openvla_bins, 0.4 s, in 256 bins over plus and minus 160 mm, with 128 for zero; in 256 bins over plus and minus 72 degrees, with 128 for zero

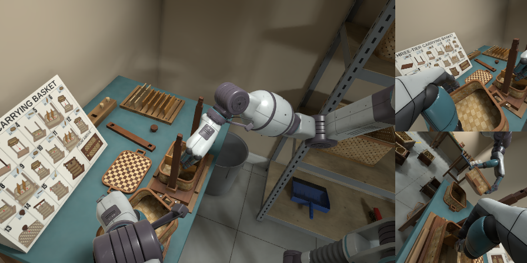R -35 102 881, -45 60 67, -47 48 -74, 0, tips 22 45 154, 25 64 155, 9 56 79. L -147 211 633, 9 51 86, 72 56 -41, 119, tips 23 24 147, 30 -117 154, 6 -115 154. Base. Camera 795, 15 -71 -69

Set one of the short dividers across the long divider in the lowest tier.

127 135 135 128 128 128 0 128 128 128 128 128 128 128 128 128 128 128 128 128 128 128 224 128 128 128 128 128 128 128 128 128 128 128 128
